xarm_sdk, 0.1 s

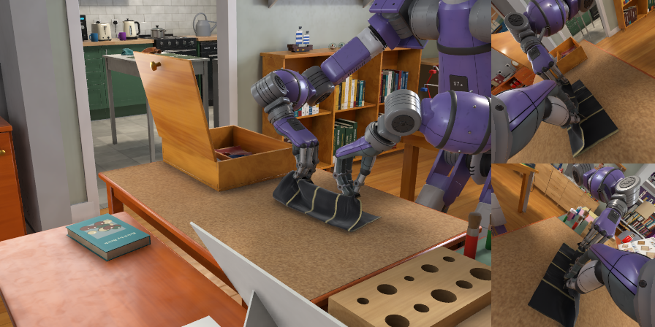R 488 -107 858, -1 3 -100, -10 99 3, 0, tips 17 44 124, 22 57 125, 2 47 125, -12 47 122. L 474 48 859, 0 -4 -100, -10 99 -4, 0, tips 18 -46 124, 20 -60 125, 4 -49 127, -13 -48 122. Base. Camera 1250 755 1239, -54 -79 -30, -82 57 -1
right.set_servo_cartesian([488.4, -106.7, 857.8, 178.1, -0.2, -174.2])
right.set_gripper_position(0)
right.move_thumb(16.7, 43.8, 123.9)
right.move_index(22.2, 57.5, 125.4)
right.move_middle(2.3, 47.2, 124.8)
right.move_ring(-12.2, 47.2, 121.9)
left.set_servo_cartesian([473.5, 48.2, 859.0, -177.9, -0.3, -174.0])
left.set_gripper_position(0)
left.move_thumb(17.6, -45.9, 124.5)
left.move_index(20.3, -59.7, 125.2)
left.move_middle(4.4, -49.1, 126.6)
left.move_ring(-12.7, -48.1, 121.9)
base.move(0.0, 0.0, 0.0)

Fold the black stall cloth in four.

right.set_servo_cartesian([479.3, -108.3, 845.8, 176.6, 0.0, -172.7])
right.move_thumb(18.7, 69.3, 111.3)
right.move_index(20.0, 41.7, 119.0)
right.move_middle(4.7, 39.7, 120.4)
right.move_ring(-12.2, 47.8, 121.9)
left.set_servo_cartesian([459.6, 46.9, 847.1, -176.9, -0.4, -173.0])
left.move_thumb(18.8, -73.5, 111.0)
left.move_index(19.7, -45.0, 119.8)
left.move_middle(5.0, -38.6, 120.8)
left.move_ring(-12.7, -48.3, 121.9)
base.move(0.0, -0.2, 0.0)
